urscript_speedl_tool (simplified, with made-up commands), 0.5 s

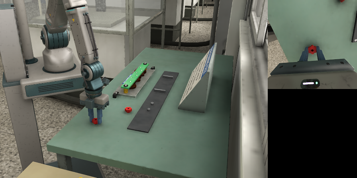R -162 615 984, 0 100 0, 92 1 -40, 27. Base. Camera 632, 0 43 90, 100 0 0

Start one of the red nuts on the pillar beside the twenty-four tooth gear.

speedl(in_tool([0.050, 0.000, -0.111, 0.00, 0.00, -0.39]), a=5)
rq_move(216)
set_base([0.000, 0.000, 0.000])
